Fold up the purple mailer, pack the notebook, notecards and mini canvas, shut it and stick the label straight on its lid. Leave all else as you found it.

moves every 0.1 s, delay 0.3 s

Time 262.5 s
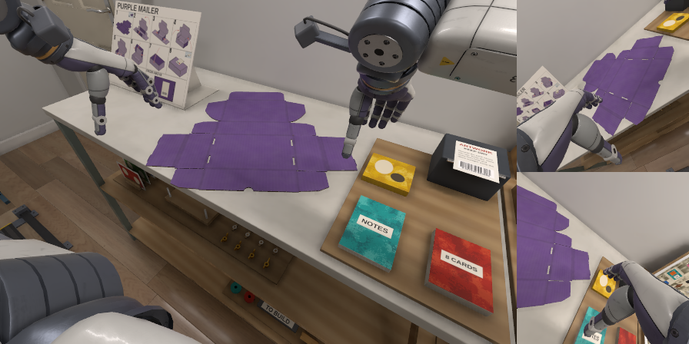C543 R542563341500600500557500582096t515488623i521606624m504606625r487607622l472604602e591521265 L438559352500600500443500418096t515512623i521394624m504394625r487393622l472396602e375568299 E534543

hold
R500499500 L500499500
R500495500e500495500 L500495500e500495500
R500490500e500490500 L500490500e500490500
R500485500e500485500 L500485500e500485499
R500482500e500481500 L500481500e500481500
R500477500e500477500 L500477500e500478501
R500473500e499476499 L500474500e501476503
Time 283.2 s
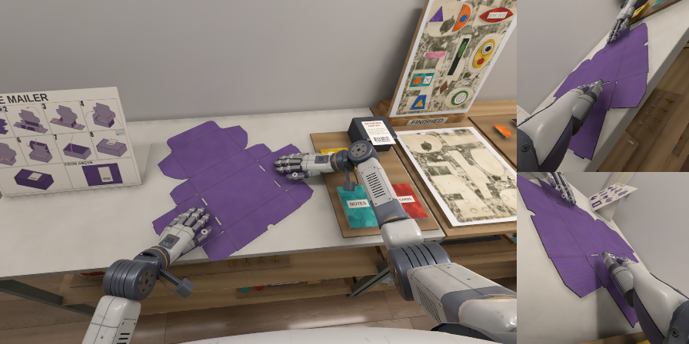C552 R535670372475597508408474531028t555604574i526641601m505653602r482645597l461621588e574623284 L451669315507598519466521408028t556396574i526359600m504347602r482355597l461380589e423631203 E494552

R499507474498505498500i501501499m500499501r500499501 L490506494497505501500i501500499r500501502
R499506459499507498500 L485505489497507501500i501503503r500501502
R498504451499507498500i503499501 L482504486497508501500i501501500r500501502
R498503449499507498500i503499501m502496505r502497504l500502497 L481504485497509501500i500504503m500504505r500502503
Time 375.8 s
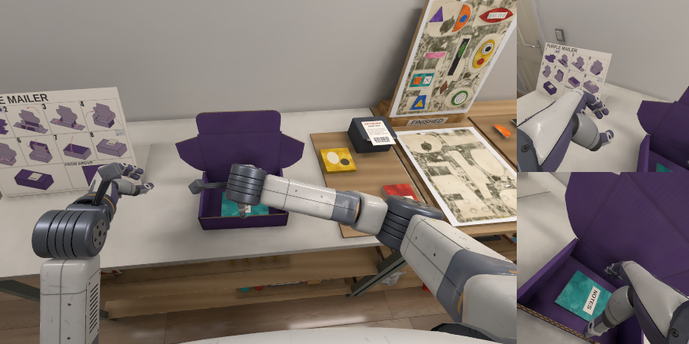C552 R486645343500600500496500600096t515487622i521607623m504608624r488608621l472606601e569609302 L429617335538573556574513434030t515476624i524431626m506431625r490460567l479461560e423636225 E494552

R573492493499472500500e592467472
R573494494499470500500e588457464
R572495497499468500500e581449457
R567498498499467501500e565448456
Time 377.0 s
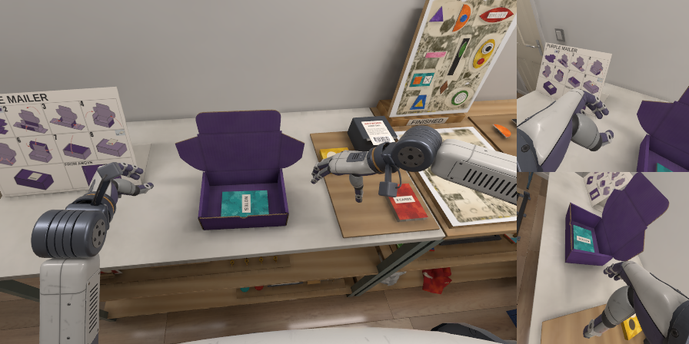C552 R552635340501600500413501549096t515486622i521607623m504608624r488608621l472606601e629570272 L429616335538573556574513434030t515476624i524431626m506431625r490460567l479461560e423636225 E494552

R570505503500473500500
R566514503500479500500
R561524503500486500500
R545525502499493499500
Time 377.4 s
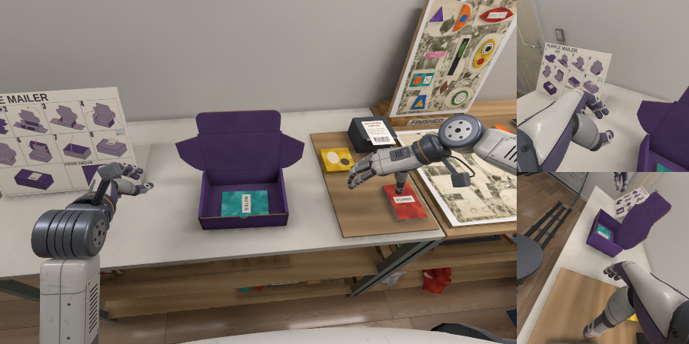C552 R579636341500600500401500515096t515486622i521607623m504608624r488608621l472606601e631567268 L429616335538573557574513434030t515476624i524431626m506431625r490460567l479461560e423636226 E494552

R527518501499497499500
R511510500
R503504500e499499502
Re500496501
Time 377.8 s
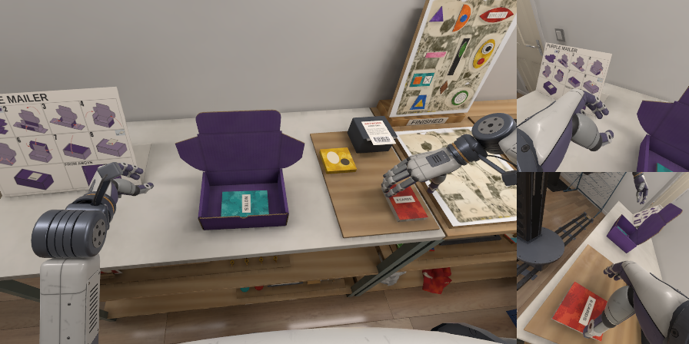C552 R604643342499600500400499494096t515486622i521607623m504608624r488608621l472606601e629571271 L429616335538573556574513434030t515476624i524431626m506431625r490460567l479461560e423636225 E494552

hold
hold
R500510501
R500520501
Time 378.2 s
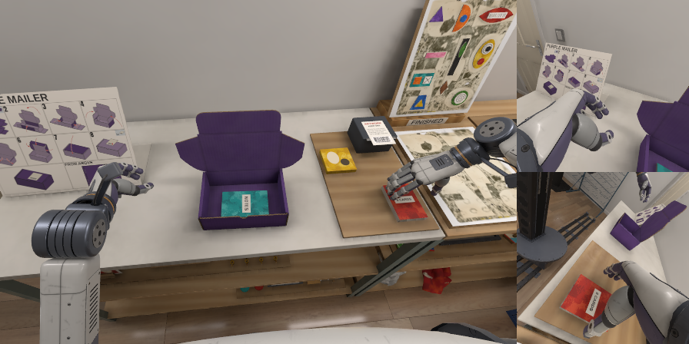C552 R607646342500600499400500493096t515486622i521607623m504608624r488608621l472606601e629572272 L429616335538573557574513434030t515476624i524431626m506431625r490460567l479461560e423636225 E494552

R500525501
R501523502
R501520501
R500515500501499500500
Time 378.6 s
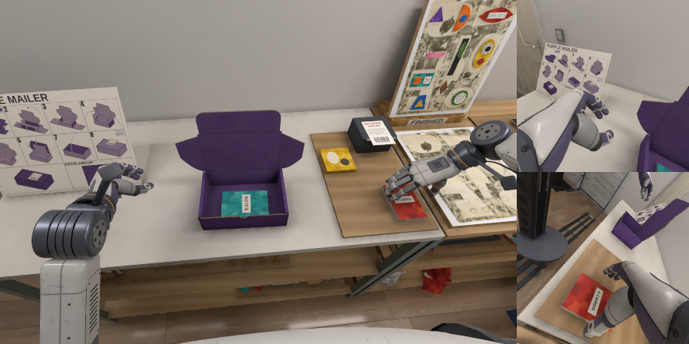C552 R607649342500600499400500492096t515486622i521607623m504608624r488608621l472606601e628574274 L429616335538573557574513434030t515476624i524431626m506431625r490460567l479461560e423636225 E494552

R500509499
hold
hold
Rt500505502i500496502m500495501r500495501l500496503
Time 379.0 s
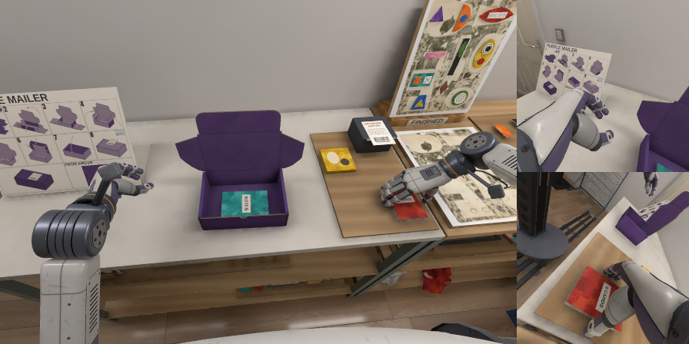C552 R607658343500600500400500492096t515486622i521607623m504608624r488608621l472606601e625578275 L429616335538573556574513434030t515476624i524431626m506431625r490460567l479461560e423636225 E494552

hold
hold
Rt500503501i500497501r500495500
Rt500506501i500494501m500494501
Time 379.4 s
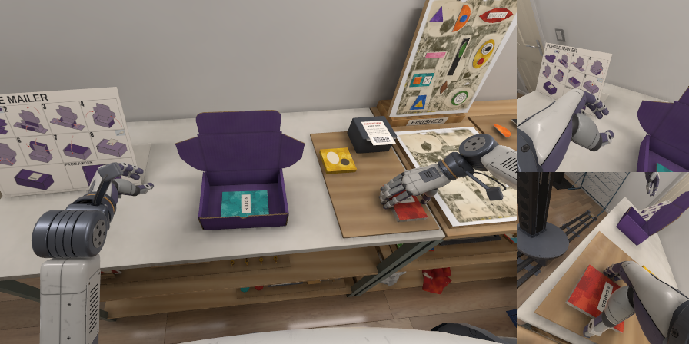C552 R607659343499600500400499492096t515488623i521606624m504607624r488606621l472604603e625578276 L429616335538573557574513434030t515476624i524431626m506431625r490460567l479461560e423636225 E494552

Ri500495500r500496500l500501500
Ri500496500m500494501r500496500l500504498
Rt499504499i500497499m500495500r500495500
Ri500496500m500495500
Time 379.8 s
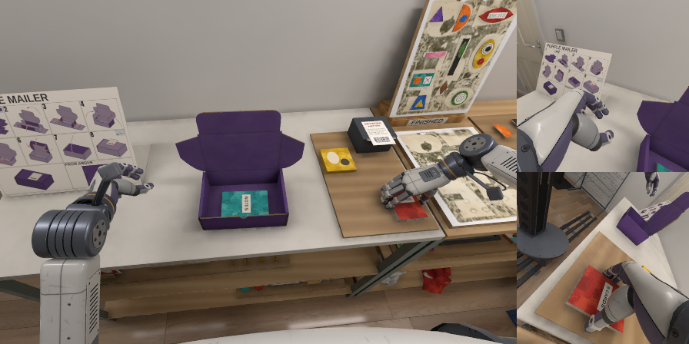C552 R607659343499600500400499492093t516494625i521599626m504604625r488600622l472602604e625578276 L429616335538573557574513434030t515476624i524431626m506431625r490460567l479461560e423636225 E494552

Rt500504500i500496500m500495500r500496500
Rt500499500i501500500m500494500r500495500
Ri500501500r499500500
Rm500494500
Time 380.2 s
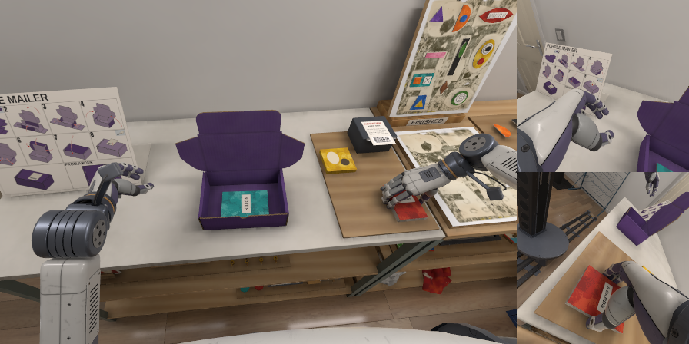C552 R607659343499600500400499492085t515497624i521595625m504600625r488595622l472605602e625578276 L429616335538573557574513434030t515476624i524431626m506431625r490460567l479461560e423636225 E494552

Rm500494500
hold
Rm500494501
Rt500506501i500497501m500498501l500499501
Rt500514502i500493501m500496501r501499500
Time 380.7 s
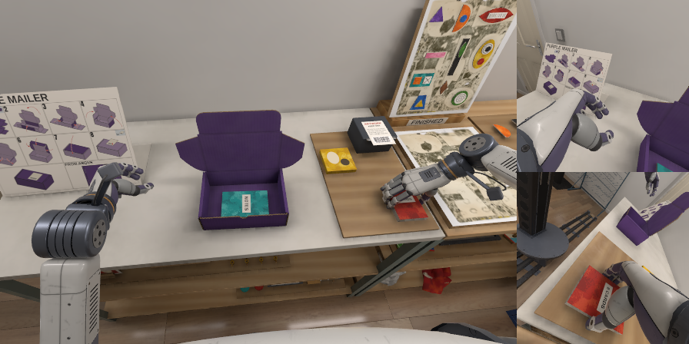C552 R607659343499600500400499492085t515496624i521596625m504595624r487595622l472605602e625578276 L429616335538573557574513434030t515476624i524431626m506431625r490460567l479461560e423636225 E494552

Rt500522501i500490501m500494500r501498500
Rt500522501i500489501m500493500r500497500
Rm500492500
Ri500489501r500497500
Rr500497500
hold
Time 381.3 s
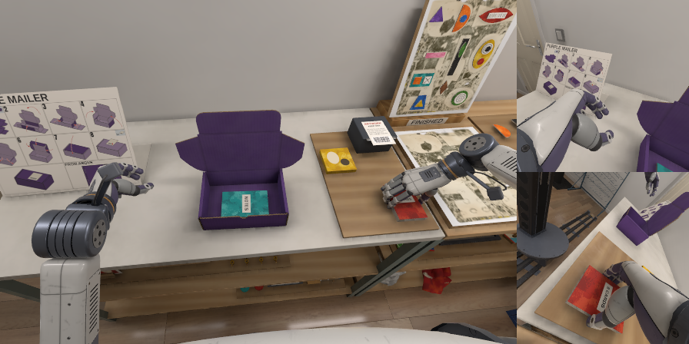C552 R607659343499600500400499492079t515500625i521594626m504594625r487594621l472604602e625578276 L429616335538573557574513434030t515476624i524431626m506431625r490460567l479461560e423636225 E494552

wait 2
R500500501
R500491501
R500481501
R500475500
R496472499500501500500
R476468499500506500500
R454464498500512500500
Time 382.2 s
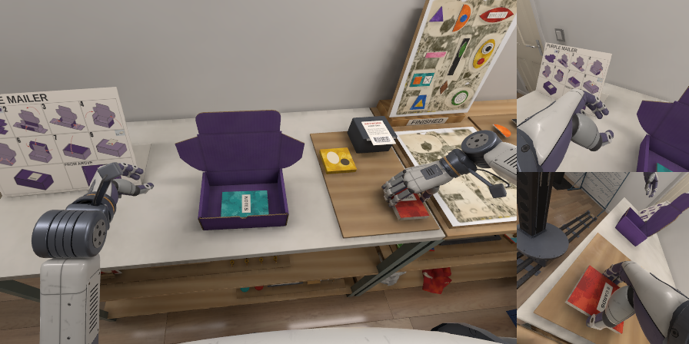C552 R607657343500600500400500492079t515500625i521594626m504594625r487594621l472604602e626576275 L429616335538573556574513434030t515476624i524431626m506431625r490460567l479461560e423636225 E494552

R438469496499516500500
R433477496500518500500e506487491
R430486496500521500500r500496501e502492499
R431493496500522501500
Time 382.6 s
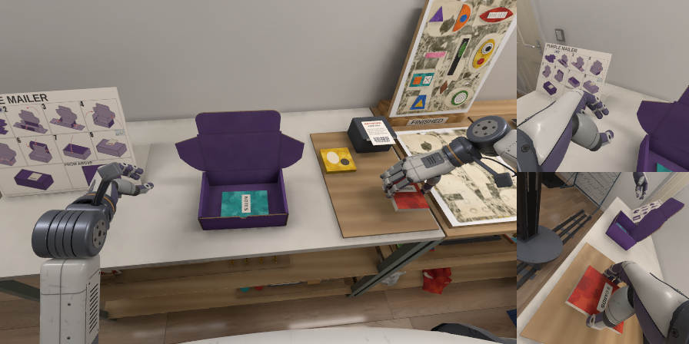C552 R601644343500600500400500497079t515500625i521594626m504594625r487594621l472604602e630570270 L429616335538573556574513434030t515476624i524431626m506431625r490460567l479461560e423636225 E494552

R433496496500523501500
R435497496500523501500r501498500
R439496497500524501500
R444497497500525500500e485523520
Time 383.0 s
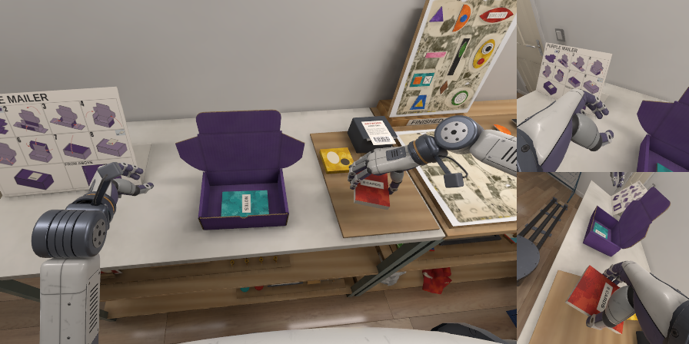C552 R570636341501600500404501528079t515500625i521594626m504594625r487594622l472604602e631567269 L429616335538573556574513434030t515476624i524431626m506431625r490460567l479461560e423636226 E494552

R447498497500526500500e480533521
R444499498500529500500e470541527
R439499500501532500500
R433500503501533500500
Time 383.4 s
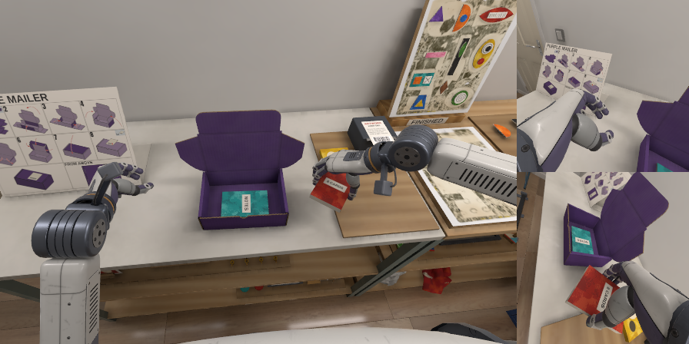C552 R544634340501600499419501558079t515500625i521594626m504594625r488594622l472604602e627573276 L429616335538573556574513434030t515476624i524431626m506431625r490460567l479461560e423636226 E494552

R430501506501532500500
R429503508500531500500
R429504508500529500500e410530534
R442504506500523499500
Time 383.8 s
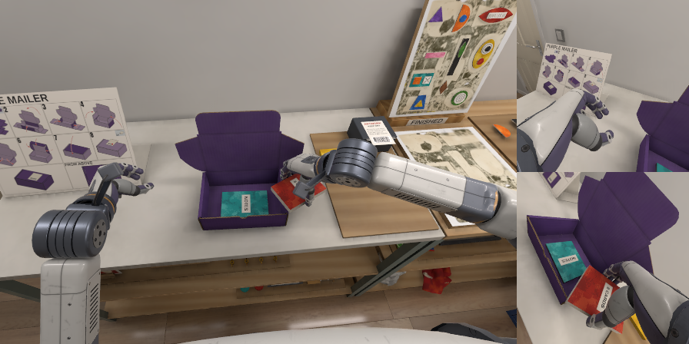C552 R519634340500600499451501587079t515500625i521594626m504594625r488594622l472604602e609592290 L429616335538573557574513434030t515476624i524431626m506431625r490460567l479461560e423636225 E494552

R461502505501515499500
R481502502501508499500
R494501501500503500500
hold
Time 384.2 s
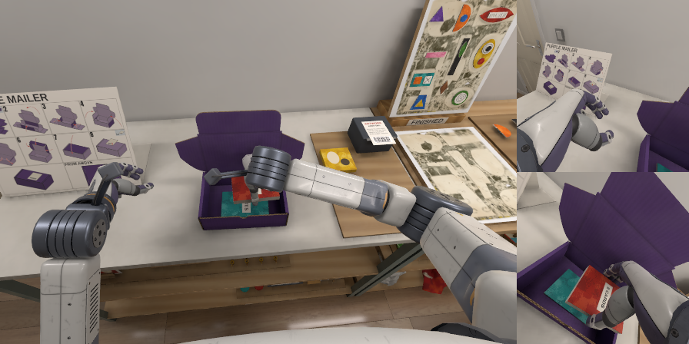C552 R494635343499600499485500599079t515500625i521594626m504594625r488594622l472604602e575605303 L429616335538574556574513434030t515476624i524431626m506431625r490460567l479461560e423636225 E494552

hold
R500518500
R500536501
R500546501e503512488
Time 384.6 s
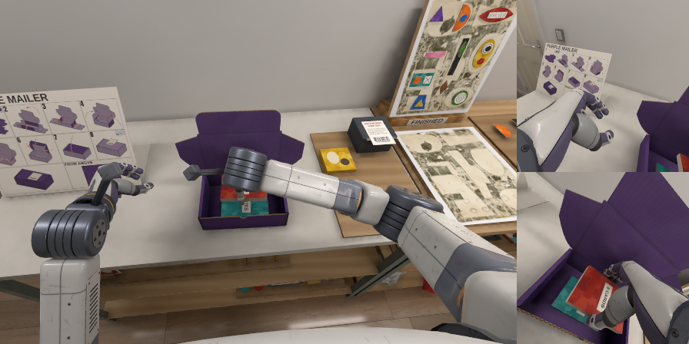C552 R486636344500600500496500600079t515500625i521594626m504594625r488594622l472604602e567606305 L429616335538573557574513434030t515476624i524431626m506431625r490460567l479461560e423636226 E494552

R500541502e501510490
R500528501e500507493
R500515500
R500507499
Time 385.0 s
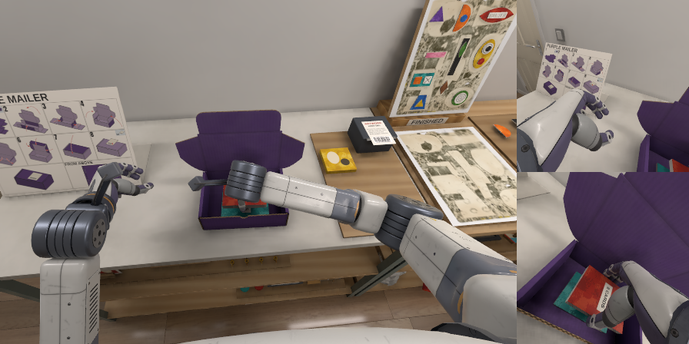C552 R486648344500600499496501600079t515500625i521594626m504594625r488594622l472604602e568610301 L429616335538573556574513434030t515476624i524431626m506431625r490460567l479461560e423636225 E494552

R500506499
R500504500
hold
Ri499489501m501493500r499497500
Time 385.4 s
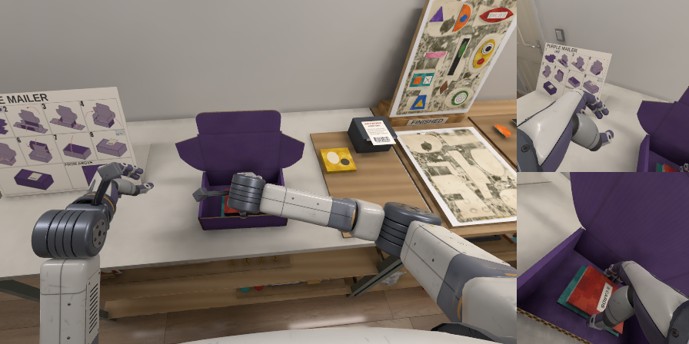C552 R486656344500600500496500600079t515500625i521594626m504594625r488594622l472604602e569612299 L429616335538573556574513434030t515476624i524431626m506431625r490460567l479461560e423636225 E494552

hold
Rt500515501i500492501m501494500r500498500
Rt500505500i500497500m500498500r500499500
Rt500499500i500501500m500501500r501501500l500501499
Rt500497500i500503500m500503500r500504500l500503498
Rt500496500i500505500m500505500r501505500l500506496
Rt500488498i500512498m500514499r500511499l500509493
Rt500490498i500510498m500512499l500506496
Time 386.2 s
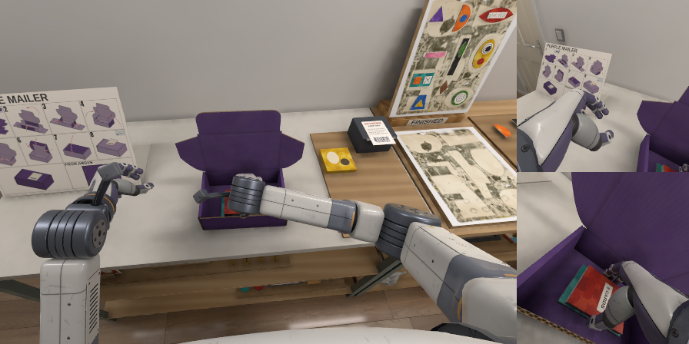C552 R486657345500600500496500600081t515498624i521594626m504594625r487594622l472604602e568613299 L429616335538573556574513434030t515476624i524431626m506431625r490460567l479461560e423636225 E494552

Rm500508499r500508499l500501500
Rr500504500l500495504
Rl500493505
R500499500
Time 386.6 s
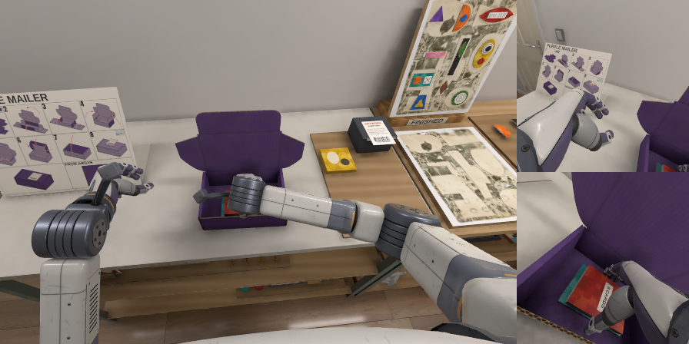C552 R486657344500600500496500600096t515487623i521606624m504607625r488604621l472612596e569613299 L429616335538573556574513434030t515476624i524431626m506431625r490460567l479461560e423636225 E494552

R500492499
R500484499
R500474498
R500467497
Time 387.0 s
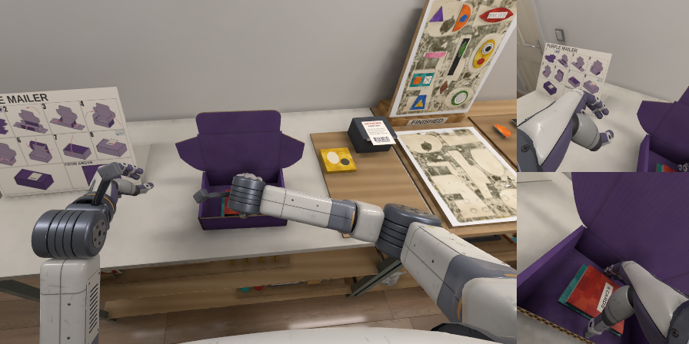C552 R486657344500600500496500600096t515486622i521607624m504608624r488608621l472605602e569613299 L429616335538573556574513434030t515476624i524431626m506431625r490460567l479461560e423636225 E494552

R500463496e499489511
R504464495e502488511
R529474495e526489501
R555486494e552490489
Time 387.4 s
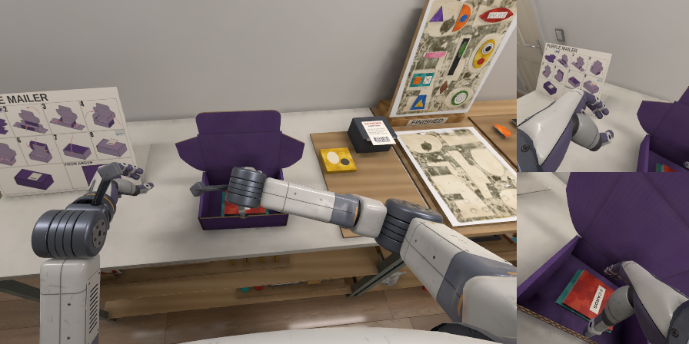C552 R486648344500600500496500600096t515486623i521607624m504608624r488608621l472604603e569611301 L429616335538573557574513434030t515476624i524431626m506431625r490460567l479461560e423636225 E494552

R571491494e567487479
R574492494e570482473
R572494496500499500500e569476468
R570497499e566470464
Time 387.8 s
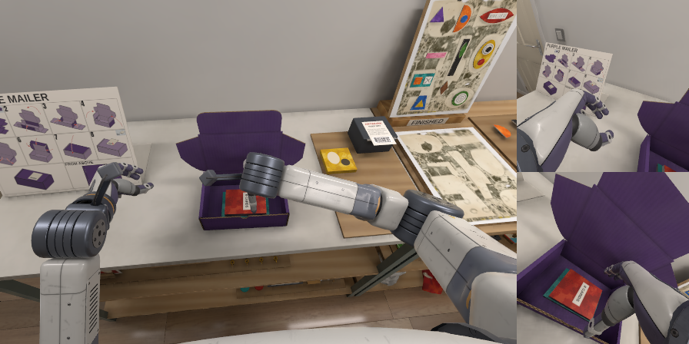C552 R494637342500600500496500600096t515486622i521607624m504608624r488608621l472604603e580606301 L429617335538573557574513434030t515476624i524431626m506431625r490460567l479461560e424636225 E494552

R568500504
R566502510
R558502522500499499500
R548503535
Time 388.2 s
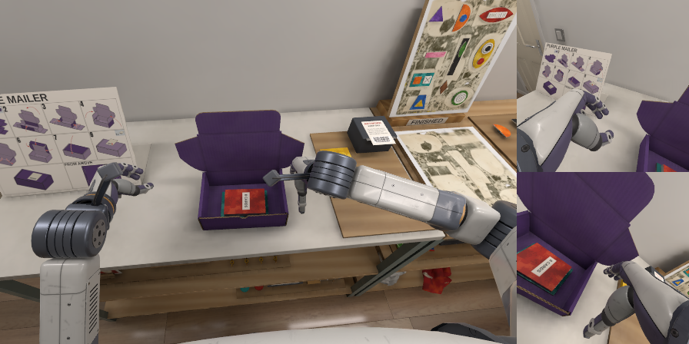C552 R523634339499600500495500600096t515486622i521607624m504608624r488608621l472604603e607596288 L429616335538573556574513434030t515476624i524431626m506431625r490460567l479461560e423636225 E494552

R534504550
R526505562500500500500
R520508567e483505525
R519512565500499500500
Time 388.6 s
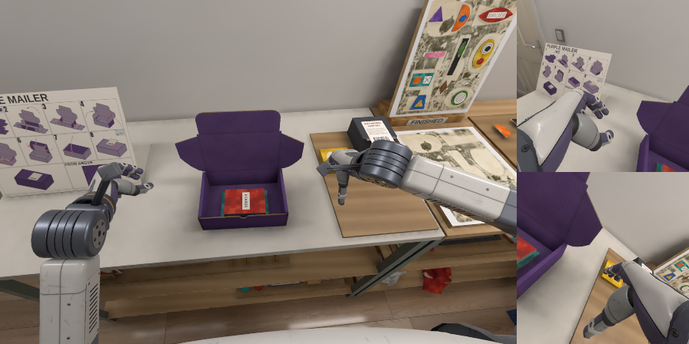C552 R551635348500600500494500600096t515486622i521607624m504608624r488608621l472604603e622584277 L429616335538573557574513434030t515476624i524431626m506431625r490460567l479461560e423636226 E494552

R516521557
R512528545
R506522525
hold
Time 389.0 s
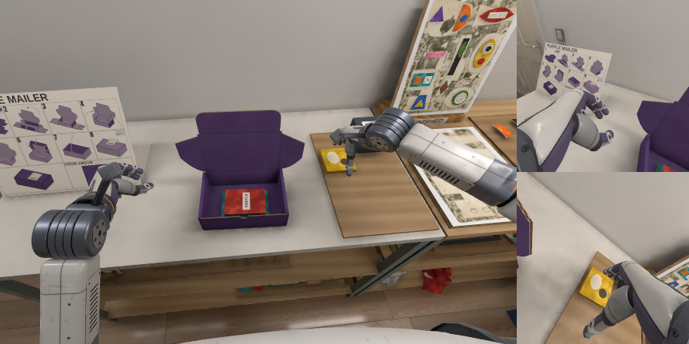C552 R562638374500600499493501600096t515486622i521607624m504608624r488608621l472604603e617585285 L429616335538573556574513434030t515476624i524431626m506431625r490460567l479461560e423636225 E494552

R499501500
hold
R499501500t500496497i500505496m500505497r500505497l500504497
R499503501t500494496i500506496m500506497r500506496l499509494
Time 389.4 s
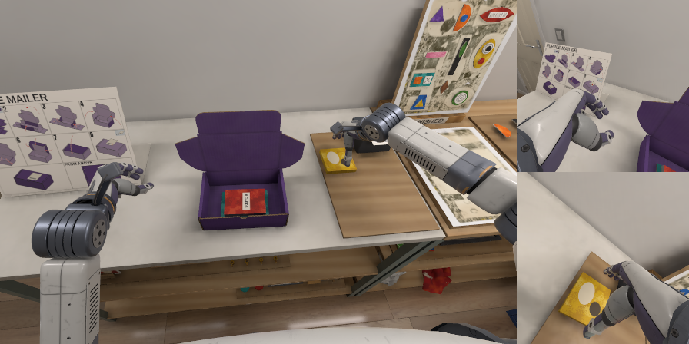C552 R566646386500600499493501600096t515486622i521607624m504608624r488608621l472604603e610589290 L429616335538573556574513434030t515476624i524431626m506431625r490460567l479461560e423636225 E494552

R499507500i500506496
R499514499
R500520499l500502498
R500523499r500501500
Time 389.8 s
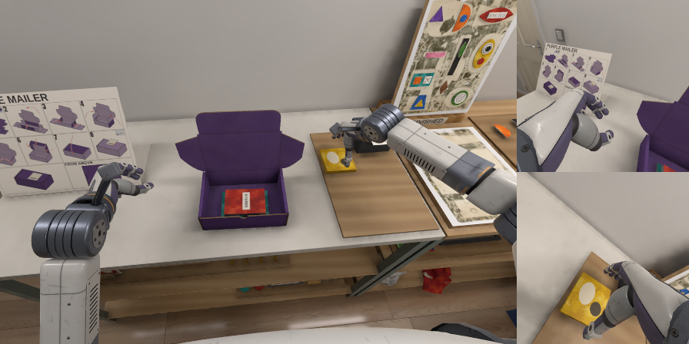C552 R565646386500600500493500600096t515483621i521610621m504612622r488612619l473606601e610589291 L429616335538573557574513434030t515476624i524431626m506431625r490460567l479461560e423636225 E494552

R500521499
R500517500
R500512500
R500507500
